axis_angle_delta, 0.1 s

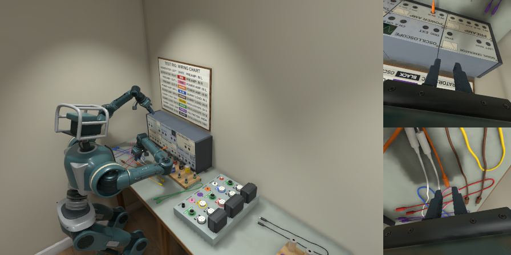R 359 118 855, -9 38 -92, -97 -23 1, 21. L 552 197 1134, 50 -1 -87, -1 100 -2, 28. Base. Camera -209 -1213 1779, 56 70 -44, 77 -63 -2

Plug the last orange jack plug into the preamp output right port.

right position: -0.4 0.3 -2.2; rotation: 0.00 0.00 1.00 0.5
left position: 0.0 0.0 0.0
base: 0.0 0.0 0.0
